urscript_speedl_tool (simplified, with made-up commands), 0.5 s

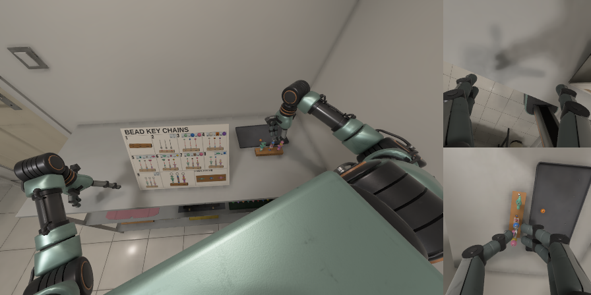R 259 544 457, 0 100 0, -25 0 97, 12, tips 0 -15 145, 12 14 146, -12 14 146. L -512 610 198, 0 100 0, 90 0 44, 126, tips 0 75 145, 12 -74 147, -12 -74 147. Base. Camera 1486, 0 81 58, 100 0 0

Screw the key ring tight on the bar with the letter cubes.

right: speedl(in_tool([0.001, -0.005, -0.010, 0.00, 0.01, -2.09]), a=5)
right: rq_move(231)
right: set_thumb([0.000, 0.000, 0.000])
right: set_index([0.000, 0.000, 0.000])
right: set_middle([0.000, 0.000, 0.000])
left: speedl(in_tool([0.000, 0.000, 0.000, 0.00, 0.00, 0.00]), a=5)
left: rq_move(0)
left: set_thumb([0.000, 0.000, 0.000])
left: set_index([0.000, 0.000, 0.000])
left: set_middle([0.000, 0.000, 0.000])
set_base([0.000, 0.000, 0.000])
